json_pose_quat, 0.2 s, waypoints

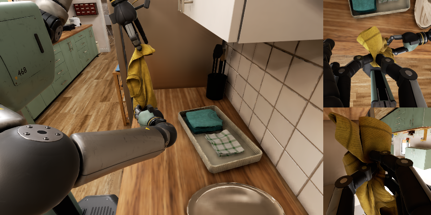R 448 72 1120, -34 91 -22, -94 -35 0, 1, tips 0 -9 145, 23 -4 144, 0 10 149, -23 -1 145. L 451 144 1364, 32 -7 -95, 0 -100 7, 0, tips 0 5 144, 23 -78 145, 0 -12 145, -23 -78 145. Base. Camera 524 -529 1524, 0 84 -55, 100 -3 -4
{"right": {"position": [0.448, 0.072, 1.120], "rotation": [0.356, -0.642, 0.444, 0.514], "gripper": 0.001, "thumb": [0.000, -0.009, 0.145], "index": [0.023, -0.004, 0.144], "middle": [0.000, 0.010, 0.149], "ring": [-0.023, -0.001, 0.145]}, "left": {"position": [0.451, 0.144, 1.364], "rotation": [0.034, 0.986, 0.005, 0.161], "gripper": 0.000, "thumb": [0.000, 0.005, 0.144], "index": [0.023, -0.078, 0.145], "middle": [0.000, -0.012, 0.145], "ring": [-0.023, -0.078, 0.145]}, "base": [0.000, 0.000, 0.000]}

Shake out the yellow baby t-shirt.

{"right": {"position": [0.448, 0.046, 1.129], "rotation": [0.352, -0.651, 0.473, 0.477], "gripper": 0.000, "thumb": [0.000, 0.006, 0.138], "index": [0.023, -0.005, 0.144], "middle": [0.000, -0.004, 0.143], "ring": [-0.023, -0.003, 0.143]}, "left": {"position": [0.449, 0.143, 1.362], "rotation": [0.048, 0.983, 0.078, 0.158], "thumb": [0.000, -0.009, 0.136], "middle": [0.000, 0.011, 0.135]}}
